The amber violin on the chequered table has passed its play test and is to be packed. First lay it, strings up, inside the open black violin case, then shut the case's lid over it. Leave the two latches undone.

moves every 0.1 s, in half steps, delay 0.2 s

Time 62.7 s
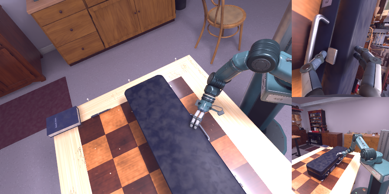C554 R523703345451556433467417455064t500460622i510539623m490539623e580624368

R501504502t500502501
R500504500t500501501
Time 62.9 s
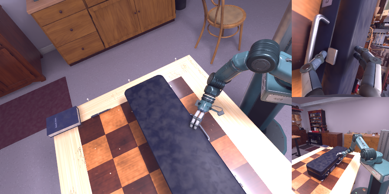C554 R523703345451556433467417455063t500461622i510539623m490539623e580625368

Rt500499500
R500502500t500498500
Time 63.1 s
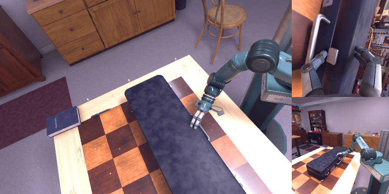C554 R524704346451556433467417455063t500462622i510540623m490540623e580625369

hold
hold
R509496505505500497500t500497500i500501501m500501500
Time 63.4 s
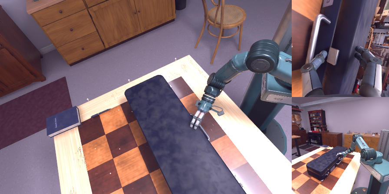C554 R524704346451556433467417455065t500461622i510540623m490541623e580625369

R519488507510500492500t500494500i500504501m500504500
R523472508516500488500t500493500i500506501m500506500
R522454510519500484500t500496500i500504500m500504500
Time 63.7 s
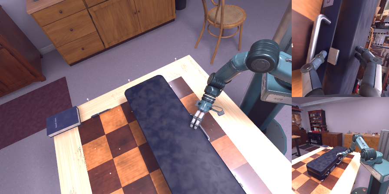C554 R524704346452557434467418454066t500460622i510541623m490541623e581624368

R515434506524500482500t500494500i500506500m500506500
R508420502526500480500t500497500i500503500m500503500
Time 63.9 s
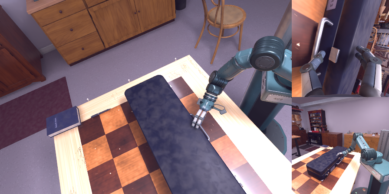C554 R527701347454563437463422449073t500456623i510544624m490544623e583620367

R504412499529498479500t500493500i500507500m500507500
R504414501527500478500t500497499i500503499m500503499
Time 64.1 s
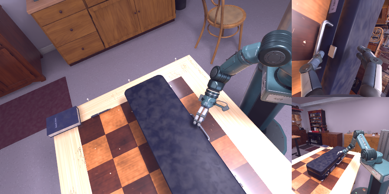C554 R529695348458571443458429443078t500453623i510546624m490546623e586612364

R504422501524500480500t500493499i500506499m500507499
R504432501523500484500t500497500i500503500m500503500
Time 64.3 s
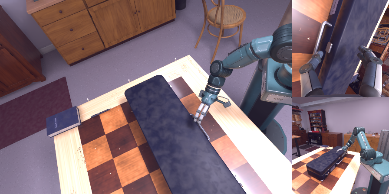C554 R529686348464579451454439436084t500450623i510549624m490549624e590604359

R501448502518500486500t500495500i500505500m500505500
R501466502511500491500
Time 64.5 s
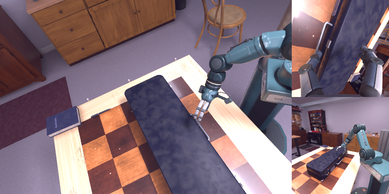C554 R530677348470586458450449430089t500448622i510552623m490552623e593599355

R501484502
R501494502501500498500
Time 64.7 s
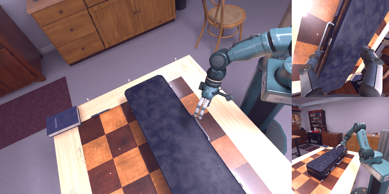C554 R530671348474590465447457427095t500445622i510555623m490555623e595596352

R499500502
hold
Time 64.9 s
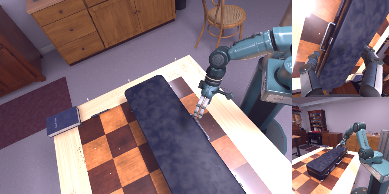C554 R530669348476591467447459426099t500443622i510557623m490556623e595596352

hold
hold
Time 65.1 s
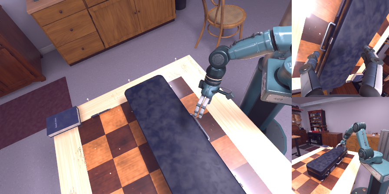C554 R530669348476591467446460426099t500442622i510557623m490557623e595596352

hold
R498500501
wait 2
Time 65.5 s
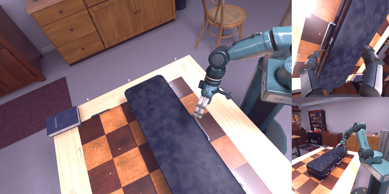C554 R530669348476591467446459426100t500442622i510557623m490557623e595596352

hold
hold
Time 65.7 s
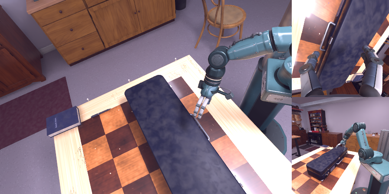C554 R530669348476591467446459426100t500442622i510557623m490557623e594596352

hold
hold
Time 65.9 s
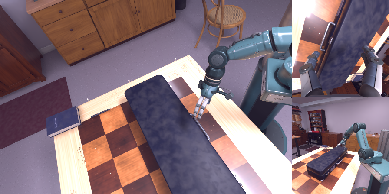C554 R530669348476591467446459426100t500442622i510557623m490557623e594596352

hold
hold
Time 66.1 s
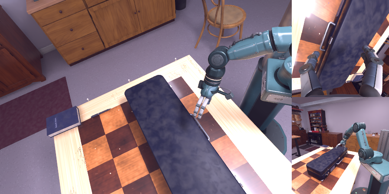C554 R530669348476591467446459426100t500442622i510557623m490557623e594596352

hold
hold
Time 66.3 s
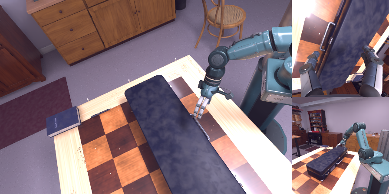C554 R530669348476591467446459426100t500442622i510557623m490557623e594596352

hold
hold
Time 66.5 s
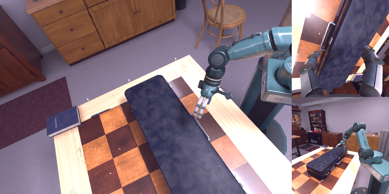C554 R530669348476591467446459426100t500442622i510557623m490557623e594596352

done
